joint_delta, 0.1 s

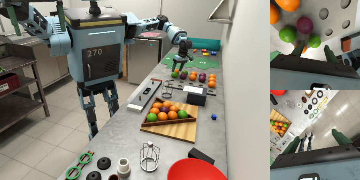R joints -37 147 72 47 111 -112 13, 529 -373 517, 9 0 -100, 0 -100 0, 110. L joints 74 103 -87 108 96 -76 -2, 223 561 81, -17 -12 -98, -8 -99 13, 66. Torso joints 503. Base. Camera 1134 -448 608, -73 49 -47, 56 83 0

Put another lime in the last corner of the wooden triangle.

L498497499500497502504500 B500500500
